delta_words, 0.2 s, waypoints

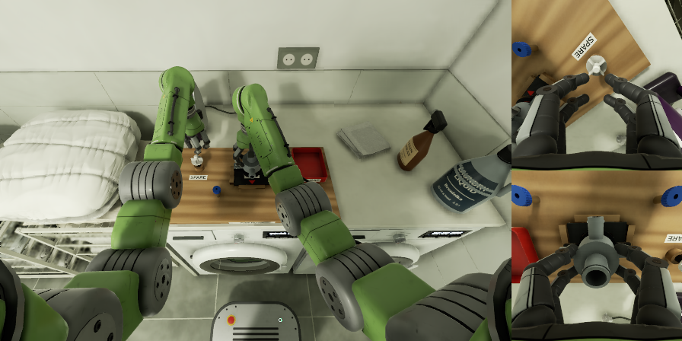R -14 624 489, 0 100 0, -100 0 -3, 51, tips 19 -34 146, 18 33 146, -18 34 146, -18 -35 146. L -213 607 541, 0 100 0, -71 0 70, 22, tips 18 19 147, 18 -19 146, -18 -19 147, -18 19 147. Base. Head 0 54. Camera 743, 0 82 58, 100 0 0

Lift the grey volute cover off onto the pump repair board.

R up 51 near 36 tipaway 0 close 15t499513497i500480495m500478495r500523495 L right 0 open 1t500501500i500500500m500499500r500501500 B500500500
